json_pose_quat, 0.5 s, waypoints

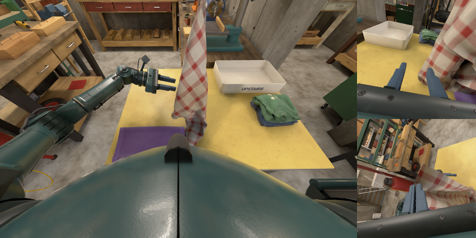R 462 -56 1277, 46 75 -47, 42 -65 -63, 2. L 561 25 958, 7 -95 -29, -100 -6 -5, 44. Base. Head 0 54. Camera 102 0 1323, 58 0 -81, 0 -100 0
{"right": {"position": [0.462, -0.056, 1.277], "rotation": [0.406, -0.851, -0.097, -0.318], "gripper": 0.002}, "left": {"position": [0.561, 0.025, 0.958], "rotation": [0.395, 0.574, -0.561, 0.447], "gripper": 0.044}, "base": [0.000, 0.000, 0.000], "head": [-0.001, 0.948]}

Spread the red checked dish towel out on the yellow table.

{"right": {"position": [0.461, -0.056, 1.278], "gripper": 0.000}, "left": {"position": [0.561, 0.026, 0.965], "rotation": [0.407, 0.559, -0.574, 0.438]}, "head": [-0.001, 0.947]}
